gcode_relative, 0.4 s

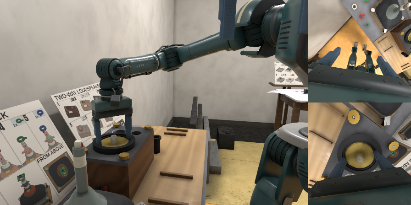R 509 -302 160, 0 1 -100, 99 15 0, 84. L 401 114 445, 0 0 -100, 0 -100 0, 110. Base. Camera 630 328 417, -36 -90 -23, -93 38 -1

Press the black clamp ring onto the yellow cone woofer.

T1 G91 G1 X0.0 Y0.0 Z4.0 A0.1 B-0.1 C0.5 S72.6
